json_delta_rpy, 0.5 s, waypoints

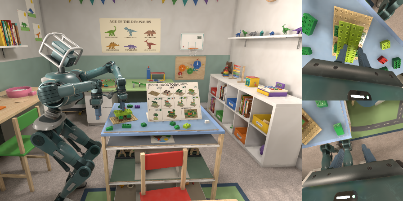R 324 -247 132, 0 -2 -100, 2 -100 2, 54. L 449 -14 93, 0 0 -100, -39 92 0, 33. Base. Camera 606 -1339 584, 5 95 -31, 100 -5 0

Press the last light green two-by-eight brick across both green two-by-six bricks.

{"right": {"position": {"x": 0.5, "y": 0.3, "z": 0.2}, "rotation": {"roll": -0.1, "pitch": 0.1, "yaw": -0.1}}, "left": {"position": {"x": 0.8, "y": -0.4, "z": 4.2}, "rotation": {"roll": -0.2, "pitch": -0.2, "yaw": 0.0}, "grip": 0.10}, "base": {"forward": 0.0, "left": 0.2, "turn_left": 0.0}}
